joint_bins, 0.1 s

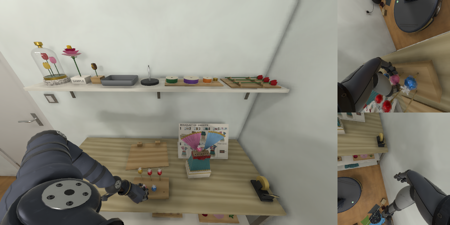R joints -46 83 60 131 86 -96 50, 331 -380 443, -41 11 -91, 88 -24 -42, 96, tips 15 -12 123, 21 106 124, 4 106 125, -13 107 122, -28 104 102. L joints 45 80 -116 109 -60 -13 29, 317 367 96, 74 17 -65, 21 86 46, 27, tips 15 -25 124, 24 -65 125, 6 -68 125, -10 -40 65, -21 -39 58. Torso joints 911. Base. Head 34 32. Camera 124 50 845, 71 48 -52, 56 -83 0

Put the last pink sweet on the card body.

128 128 128 128 128 128 128 255 128 128 128 128 128 128 128 128 128 128 128 128 128 128 128 129 129 128 129 129 128 127 30 128 127 127 128 129 128 128 128 128 128 128 127 128 128 127 128 128 128 128 128 128
